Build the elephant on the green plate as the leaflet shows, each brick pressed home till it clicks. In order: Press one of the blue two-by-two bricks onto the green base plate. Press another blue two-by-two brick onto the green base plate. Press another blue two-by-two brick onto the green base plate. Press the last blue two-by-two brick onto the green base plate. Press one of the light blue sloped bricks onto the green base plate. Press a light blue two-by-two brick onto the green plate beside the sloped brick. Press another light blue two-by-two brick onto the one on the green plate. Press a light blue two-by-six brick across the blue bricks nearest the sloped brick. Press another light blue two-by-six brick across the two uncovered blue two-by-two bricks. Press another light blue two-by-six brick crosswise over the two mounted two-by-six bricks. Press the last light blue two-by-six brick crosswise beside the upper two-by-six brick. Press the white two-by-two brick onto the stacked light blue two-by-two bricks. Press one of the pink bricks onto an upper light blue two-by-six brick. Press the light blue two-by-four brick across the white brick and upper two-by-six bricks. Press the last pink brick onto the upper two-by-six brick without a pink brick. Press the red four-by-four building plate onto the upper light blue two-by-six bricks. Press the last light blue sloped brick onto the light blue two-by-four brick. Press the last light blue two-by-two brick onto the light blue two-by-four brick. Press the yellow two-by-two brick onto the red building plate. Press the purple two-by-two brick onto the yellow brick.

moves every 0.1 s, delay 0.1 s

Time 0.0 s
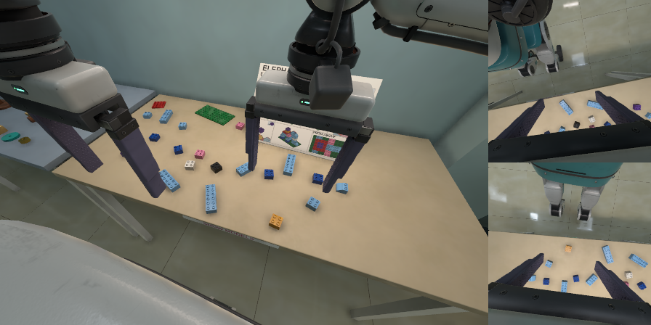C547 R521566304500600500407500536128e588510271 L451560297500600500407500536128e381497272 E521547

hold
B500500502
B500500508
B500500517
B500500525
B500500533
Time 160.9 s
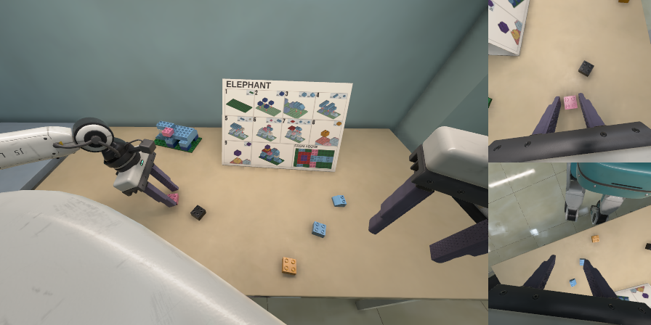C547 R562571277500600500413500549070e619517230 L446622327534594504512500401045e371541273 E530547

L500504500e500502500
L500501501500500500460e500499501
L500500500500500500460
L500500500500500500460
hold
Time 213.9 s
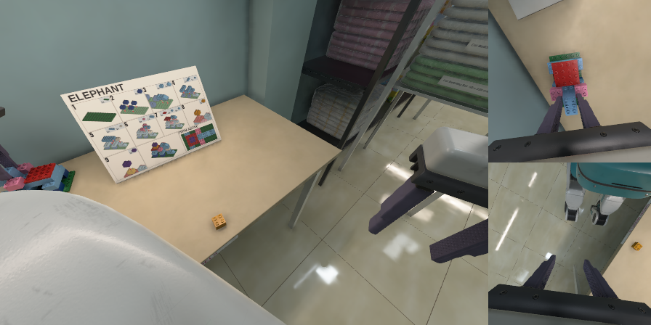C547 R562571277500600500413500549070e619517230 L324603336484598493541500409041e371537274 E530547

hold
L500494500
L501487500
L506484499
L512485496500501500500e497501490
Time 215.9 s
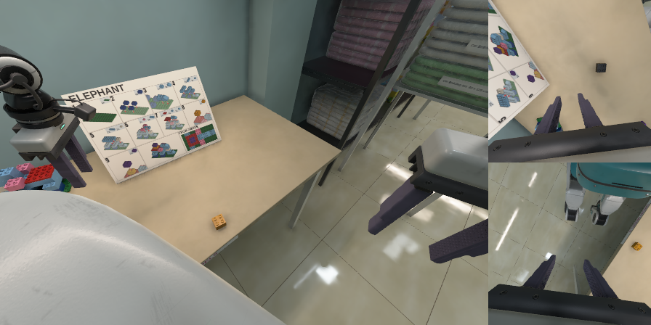C547 R562571277500600500413500549070e619517230 L398593324483598497524501403041e369530261 E530547

L552504495500502498500
L551504495500502498500
L551505494500503499500
L551505494500503499500
L551505494500502499500
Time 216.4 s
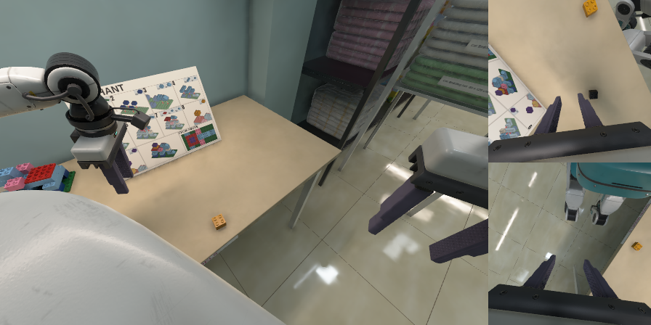C547 R562571277500600500413500549070e619517230 L426595321484599498519501402041e373531280 E530547

L551505494500502498500
L551506494500502498513
L550507493500502498500
L550508492500502498500
L550508491500501497500e541511539
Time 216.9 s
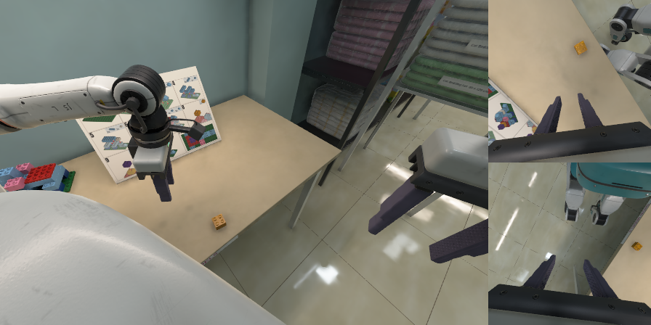C547 R562571277500600500413500549070e619517230 L456599317486599498515501401054e391540311 E530547

L550508490500501497500e543509535
L549509486e546511532
L547510481500501498500e549513527
L542510475500501498500e546512522
L536510468500501498500
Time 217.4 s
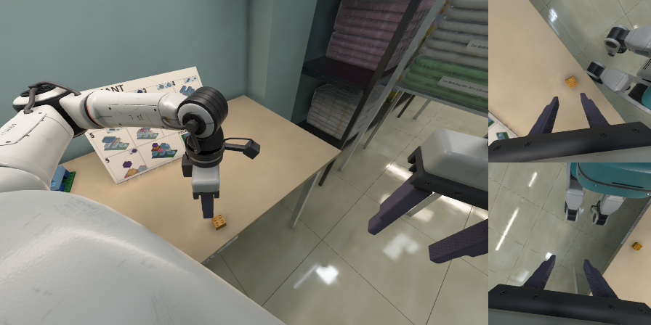C547 R562571277500600500413500549070e619517230 L482604308489599499514500401054e418546328 E530547

L530508463500501498500
L525506462500500498500e542499510
L523504470e537494508
L523502480e536498504
L520502488
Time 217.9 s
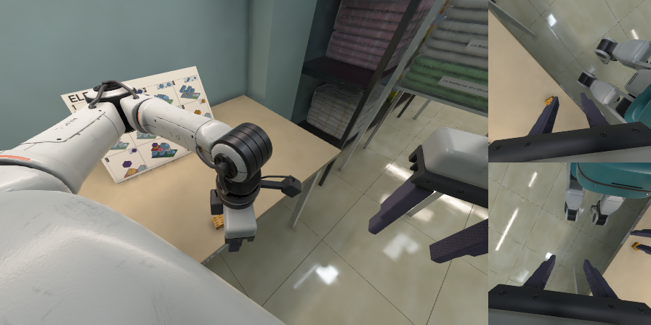C547 R562571277500600500413500549070e619517230 L497607291491600499513501401054e441547333 E530547

L515501493
L507500497
hold
hold
hold
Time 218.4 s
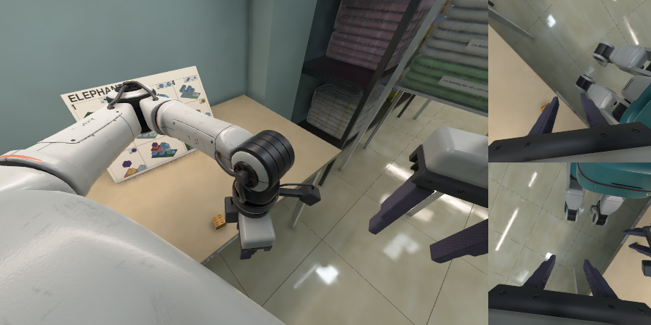C547 R562571277500600500413500549070e619517230 L500607289491600499513500401054e446548334 E530547

B500500501
B501500507
B504500517
B507500529
B509500541
R499500501 B510501552
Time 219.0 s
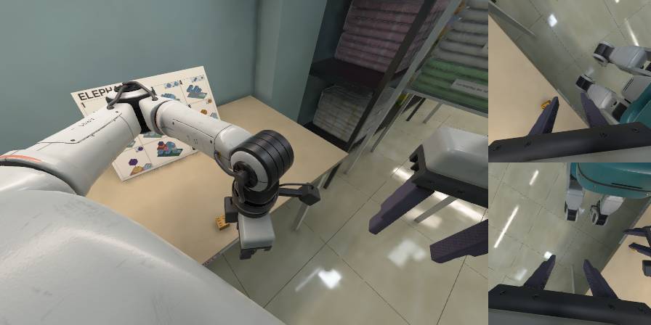C547 R562571277500600500413500549070e619517233 L500607289491600499513500401054e444548333 E530547

B512501561
B514501567
B515501572
B516501575
L499500500 B516501577
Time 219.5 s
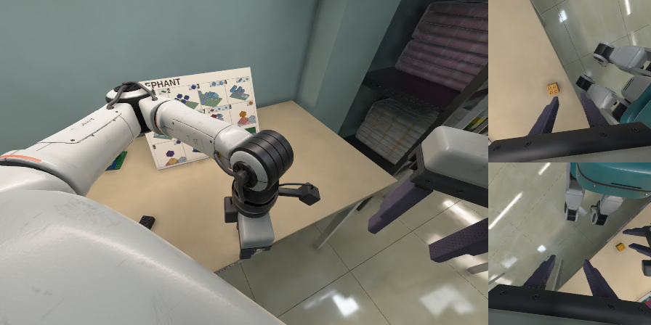C547 R562571277500600500413500549070e619517235 L500607289491600499513500401054e443548333 E530547

B515501576
B514501572
B514501566
R500500500 B513501560
B510500551
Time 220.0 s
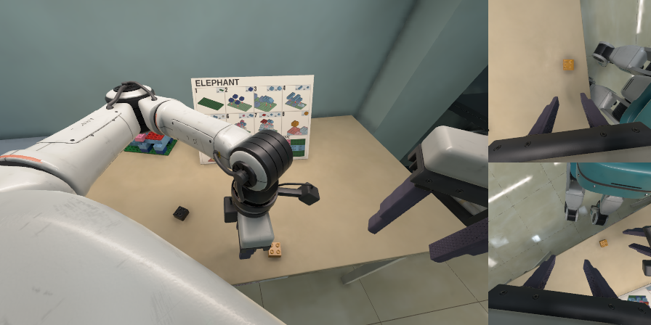C547 R562571277500600500413500549070e619517234 L500607289491600499513500401054e443548333 E530547

B508500541
B506500530
L501500500 B504500518
R501500499
hold
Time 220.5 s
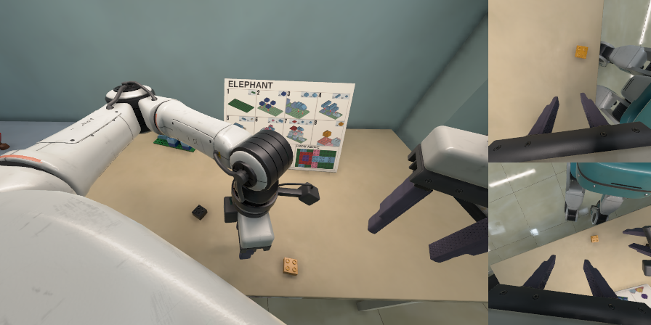C547 R562571277500600500413500549070e619517230 L500607289491600499513500401054e446548333 E530547

hold
hold
R507500500 L507501498500503500500
R517500499 L516501495500506499500
R528501498 L526502492500510498500
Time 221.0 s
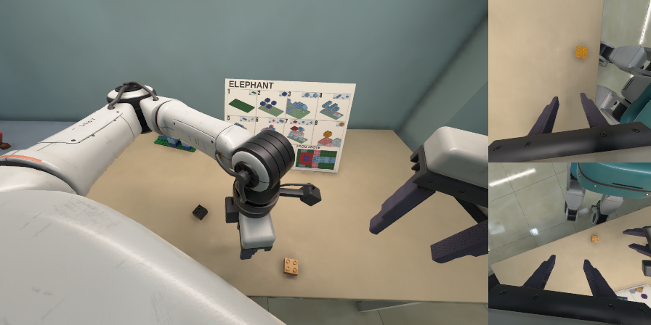C547 R563571277500600500413500549070e620517229 L502607289491600499512500401054e448548333 E530547

R534501498 L534503490500512496500
R535501498 L540504487500514495500
R532500498 L542505486500514495500
R525500499 L538505488499511496500
R517500499 L531505490499506497500
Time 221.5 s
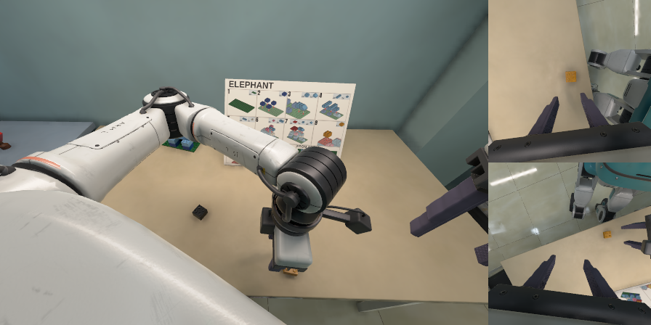C547 R581571276499600500413499549070e625522217 L522610283498600500487500401054e468550330 E530547

R508500500 L518507494500503498500
R502500500 L508509498
L502507500
hold
L500500500
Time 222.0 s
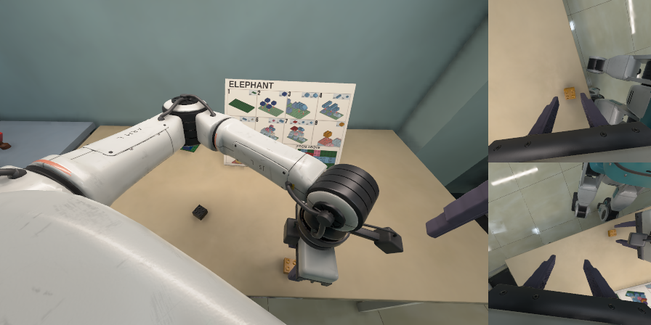C547 R585571276500600500413500549070e625522216 L529613280500600500482500402054e472552328 E530547

hold
L500501500500500500492
L500510500
L500520500
L500523500
L500520500
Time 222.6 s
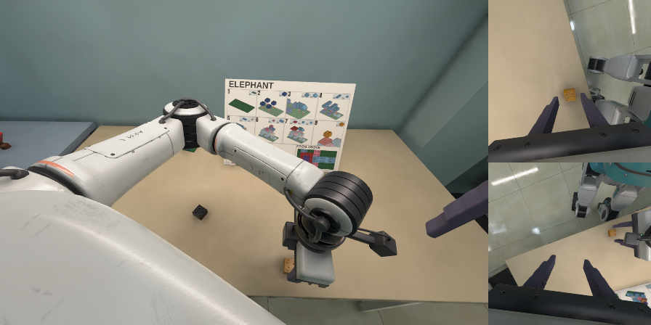C547 R584571276500600500413500549070e625522216 L529617280500600500482500402049e472554328 E530547

L500514500
L500508500
hold
L500501500500500500460
L500500500500500500460
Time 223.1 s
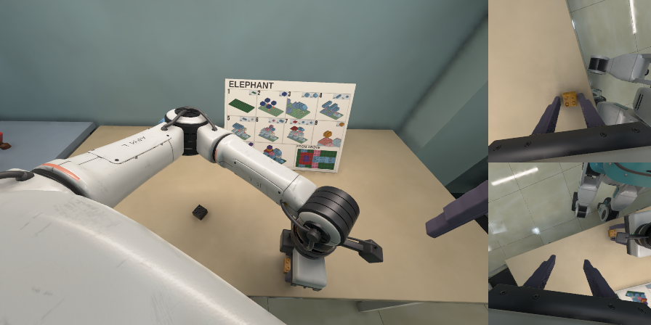C547 R584571276500600500413500549070e625522216 L529624280500600500482500402046e471557327 E530547

L500500500500500500460
L500500500500500500460
L500500500500500500490
L500500500500500500490
L500500500500500500490
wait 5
L500493500
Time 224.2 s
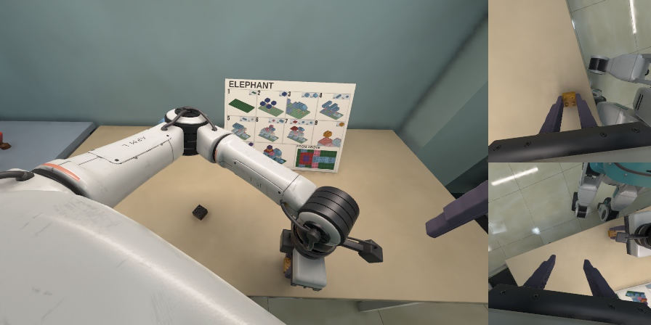C547 R584571276500600500413500549070e625522216 L529624280500600500482500402030e471557327 E530547

L499486500
L496485504
L493487511
L485490520
L479493529
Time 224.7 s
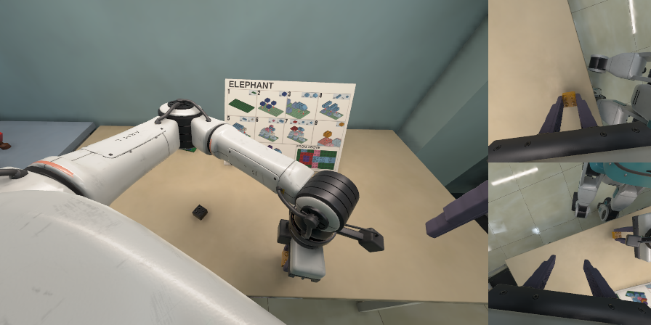C547 R584571276500600500413500549070e625522216 L526617285500600500482500402030e466553330 E530547

L474494536
L470494540
L469493541
L469493540
L470494541500501501500
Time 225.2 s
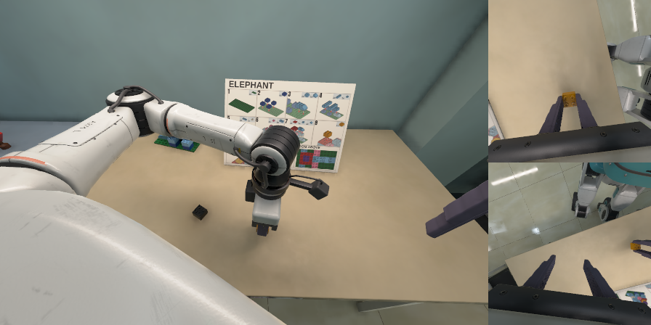C547 R584571276500600500413500549070e625522216 L510614306500600500482500402030e439549333 E530547

L470494541
L469494541
L469494540501501500500
L469493541
L469493541500501501500
